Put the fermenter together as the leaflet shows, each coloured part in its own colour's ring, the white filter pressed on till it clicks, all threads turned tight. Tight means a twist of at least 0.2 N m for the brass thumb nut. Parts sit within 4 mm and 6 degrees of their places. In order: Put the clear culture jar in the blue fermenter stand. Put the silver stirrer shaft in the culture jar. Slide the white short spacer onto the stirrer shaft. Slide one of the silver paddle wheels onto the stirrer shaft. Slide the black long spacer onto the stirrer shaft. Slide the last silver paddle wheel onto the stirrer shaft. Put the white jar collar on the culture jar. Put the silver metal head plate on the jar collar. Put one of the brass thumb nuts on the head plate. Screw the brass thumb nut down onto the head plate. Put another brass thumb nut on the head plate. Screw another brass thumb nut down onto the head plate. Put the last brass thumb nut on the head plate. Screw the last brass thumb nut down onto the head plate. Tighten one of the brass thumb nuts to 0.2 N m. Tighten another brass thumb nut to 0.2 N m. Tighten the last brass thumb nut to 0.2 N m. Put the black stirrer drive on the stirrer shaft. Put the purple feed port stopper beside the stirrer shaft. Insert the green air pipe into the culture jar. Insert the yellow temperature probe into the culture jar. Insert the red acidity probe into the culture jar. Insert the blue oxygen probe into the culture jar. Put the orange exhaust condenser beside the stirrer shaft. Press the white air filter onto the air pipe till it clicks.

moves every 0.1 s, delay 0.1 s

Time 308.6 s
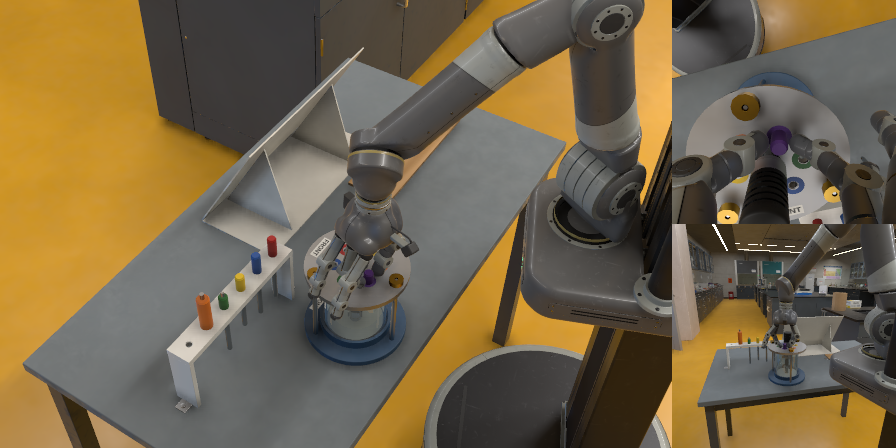C546 R512801514497600498424497436021t500472675i530595676m500517677r470596676e589669527

Rt500502501i500518490m500506501r500519489
Ri500514490r500515490
Ri500511492r500510492
Rt500502500r500506495
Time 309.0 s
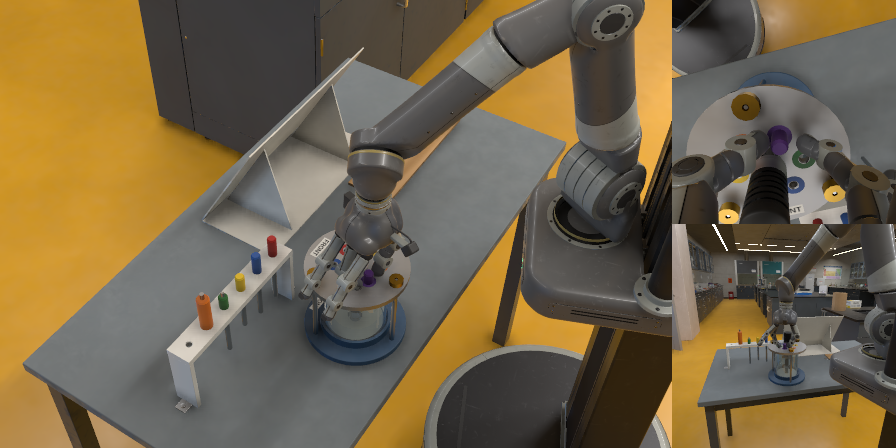C546 R512801514497600498424497436027t500473676i530616664m500523678r470617664e589669527

Rr500505496
R500493500t500499500i500502498m500502500
R500480500r500504496
R499465500i500502498
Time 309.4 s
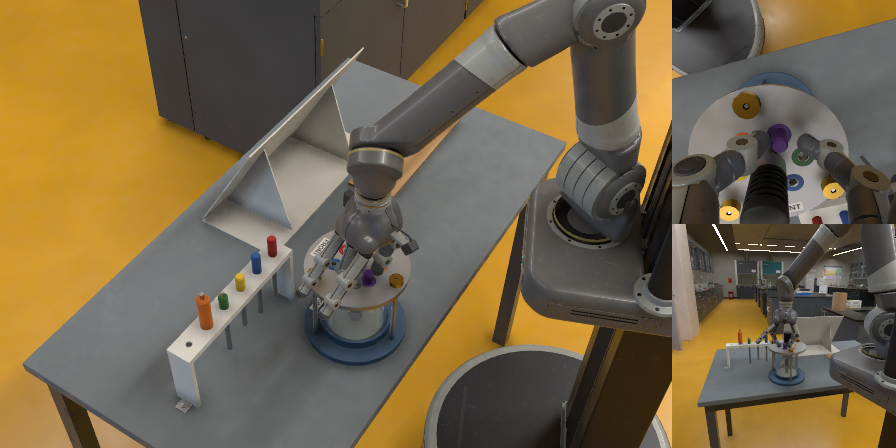C546 R512799514497600498424497436027t500474676i530623659m500524678r470622659e590669528

R498454500500502500500r500502498
R487454499500510500500
R469462496500522500500
R453478494500531500500e471507480
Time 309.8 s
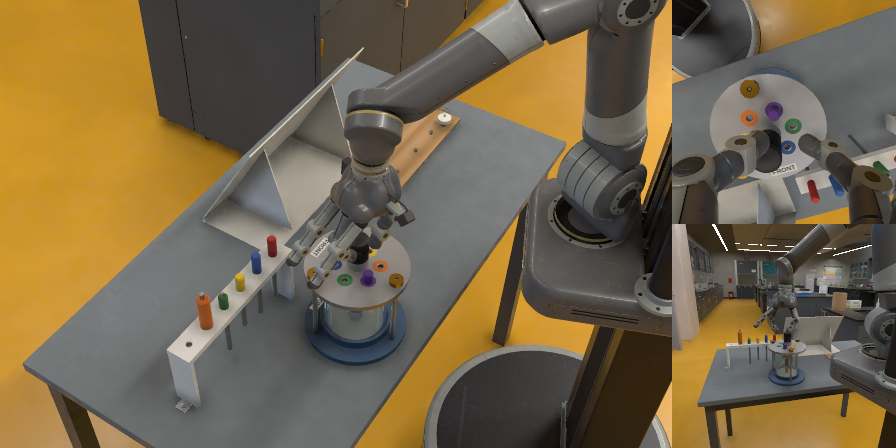C546 R508780514496600498417495445029t500473676i530624657m500525678r470624657e598667532

R445498494500537500500e457513470
R443514493500539501500
R443522494500540502500
R444526494500539502500
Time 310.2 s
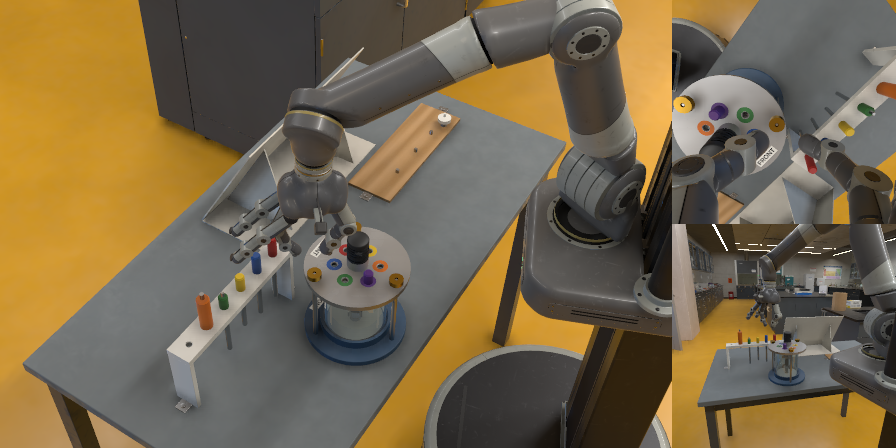C546 R484780511496600501400496498029t500473676i530624657m500525678r470624657e581672521

R445528494500539503500
R446528494500537503500
R450525495500534503500
R457522496500530503500
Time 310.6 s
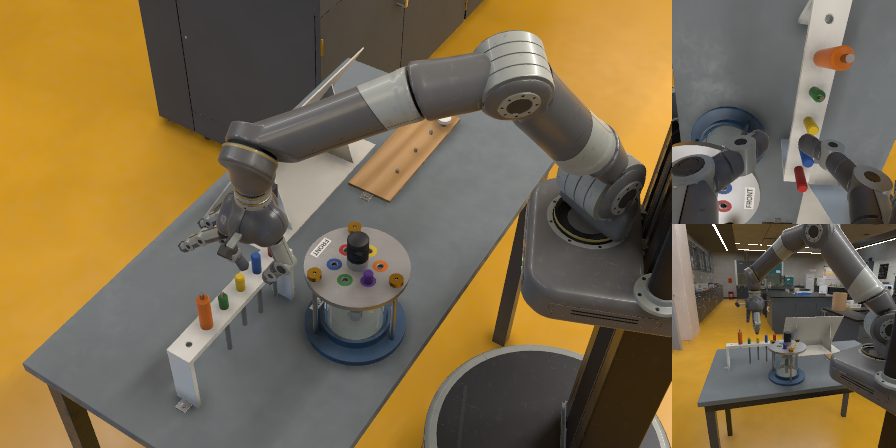C546 R460792509496600504415494553029t500473676i530624657m500525678r470624657e559687508

R466518497500524502500
R478512498500515502500
R490506499500506502500
hold
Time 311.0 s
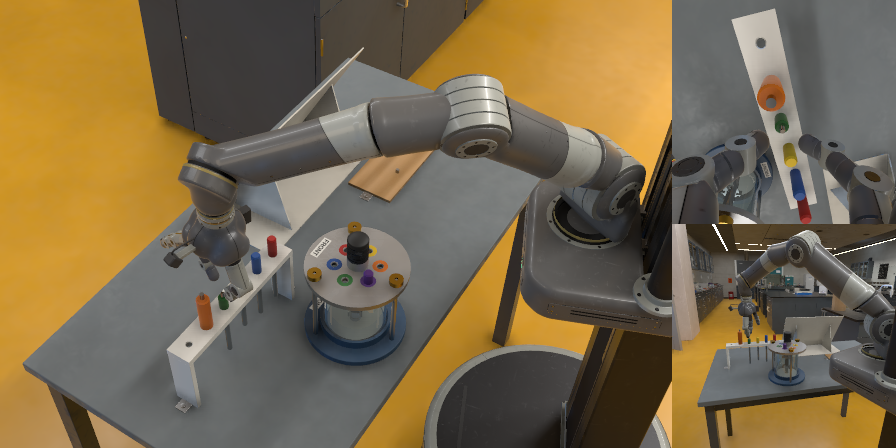C546 R448798507496600506435492576029t500473676i530624657m500525678r470624657e546701503

R500499500500500501500
R500500500
R500504500
R501511499
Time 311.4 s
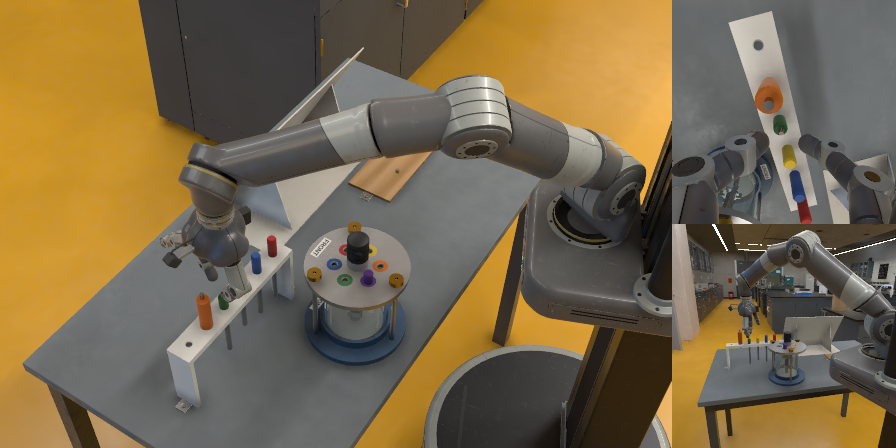C546 R447798507495600506436492576029t500473676i530624657m500525678r470624657e546701502

R501516500
R501517500e497506495
R500515501e497507495
R500512500
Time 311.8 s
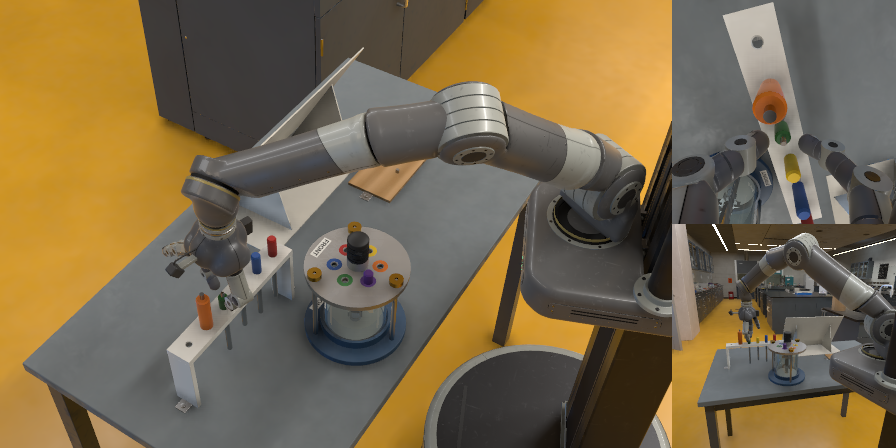C546 R448805507495600506435492576029t500473676i530624657m500525678r470624657e545703501

R500508501
hold
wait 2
Rt500505500m500495500
hold
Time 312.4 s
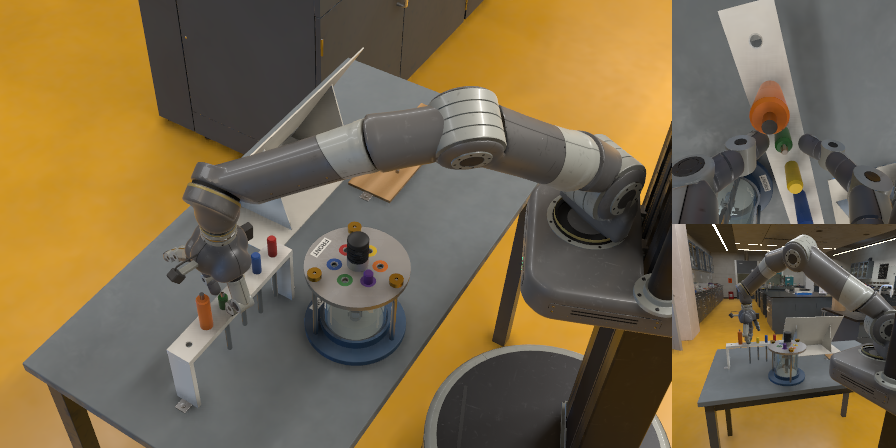C546 R448808507495600506435492576029t500473676i530624657m500525678r470624657e544704500

Rt500505500m500495500
Rt500505500m500495500
R500500500t500505500m500495500
Rt500505500m500495500
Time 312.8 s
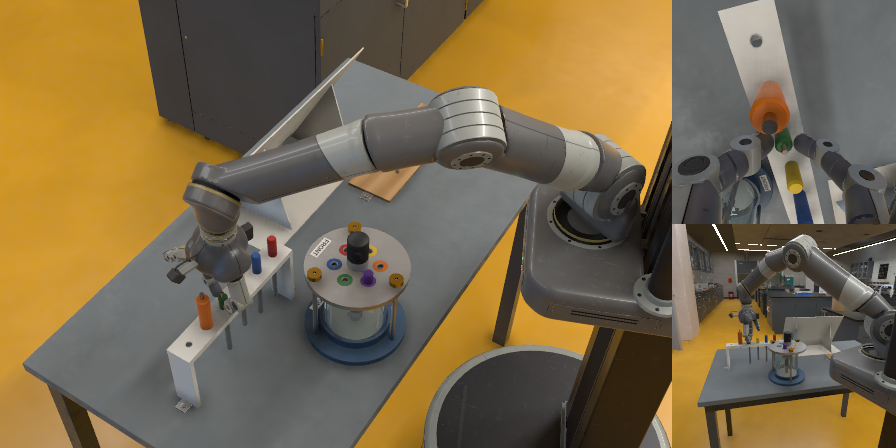C546 R448808507495600506436492576018t500478676i530624657m500520678r470624657e544704500

Rt500501500m500499500
Rt500504498i500498502m500492497r500498502
Rt500508497i500493506m500486494r500493506
Rt500511495m500482492r500493506
R500494500i500492506r500492506
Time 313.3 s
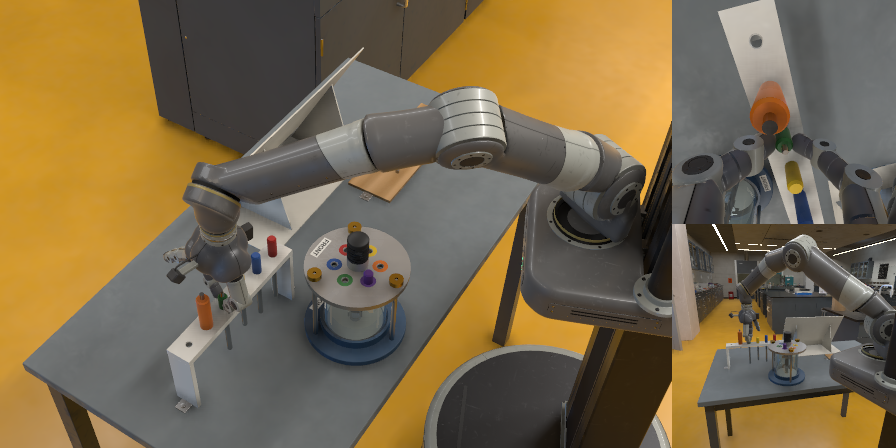C546 R448808507495600506435492576013t500480676i530622659m500517678r470622659e544704500

R500485500t500511496i500492506m500483493r500492506
R500473500i500492506r500492506
R500462500i500492505r500492505
R500451500i500492505r500492505
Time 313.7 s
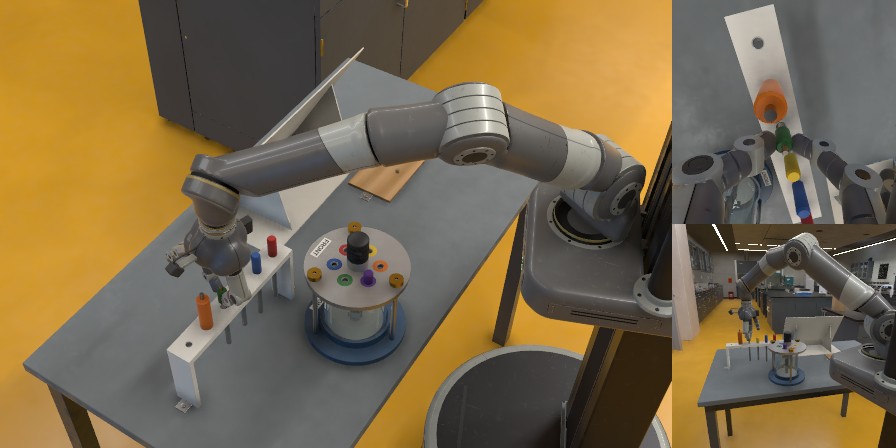C546 R448802507495600506435492576012t500481675i530612667m500516678r470612667e546702501

R501443501i500492505r500492505
R500438501i500492505r500492505
R501436500
R510440501500501499500
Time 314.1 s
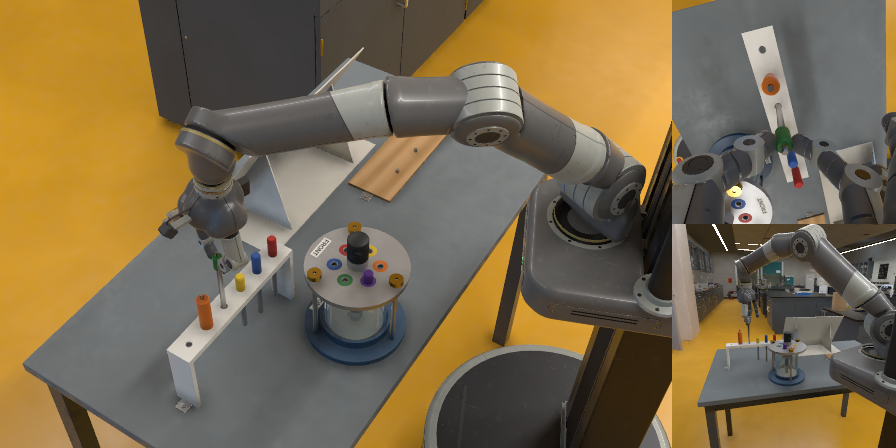C546 R448777507494600506436491576011t500481675i530602673m500516678r470602673e550696505

R525446504
R540461507500502499500
R552481509
R559498509501502499500e555466511
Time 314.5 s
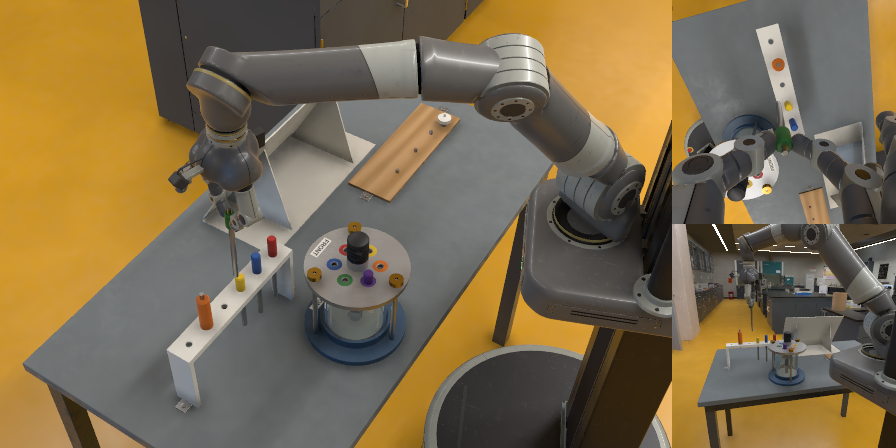C546 R458755509494600506437492577011t500481675i530599675m500516678r470599675e561686508

R562509509501503499500e555469516
R561514509500503499500
R557515510500503499500
R550514509
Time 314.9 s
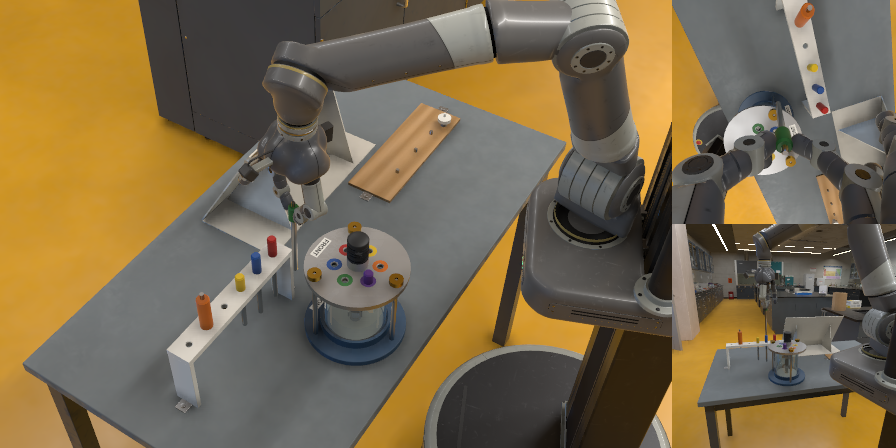C546 R484757513494600506440492580011t500481675i530599675m500516678r470599675e585672517

R540511506501502498500
R527508503
R512504501
hold
